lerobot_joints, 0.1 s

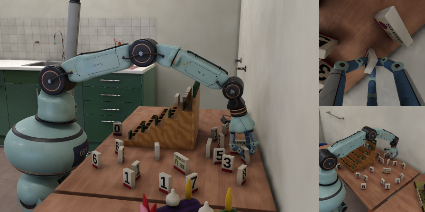R joints 2 59 50 7 49 -22, 725 -4 870, 26 8 -96, 92 26 27, 19, tips 0 -23 147, 14 8 146, -12 8 147. Torso joints 275. Base. Camera 613 -1229 1333, -18 96 -24, 98 18 0
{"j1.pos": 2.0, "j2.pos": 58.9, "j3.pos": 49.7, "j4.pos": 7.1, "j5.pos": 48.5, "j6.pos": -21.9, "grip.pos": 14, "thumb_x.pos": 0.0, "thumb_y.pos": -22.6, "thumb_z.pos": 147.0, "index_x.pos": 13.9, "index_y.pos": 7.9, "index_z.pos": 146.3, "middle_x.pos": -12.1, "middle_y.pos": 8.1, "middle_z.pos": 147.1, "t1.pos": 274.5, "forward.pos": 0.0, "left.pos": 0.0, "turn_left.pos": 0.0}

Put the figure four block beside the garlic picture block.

{"j1.pos": 2.0, "j2.pos": 58.9, "j3.pos": 49.7, "j4.pos": 7.1, "j5.pos": 48.5, "j6.pos": -21.9, "grip.pos": 3, "thumb_x.pos": 0.0, "thumb_y.pos": -14.1, "thumb_z.pos": 144.1, "index_x.pos": 13.7, "index_y.pos": 7.7, "index_z.pos": 146.1, "middle_x.pos": -5.2, "middle_y.pos": -0.6, "middle_z.pos": 141.7, "t1.pos": 274.5, "forward.pos": 0.0, "left.pos": 0.0, "turn_left.pos": 0.0}
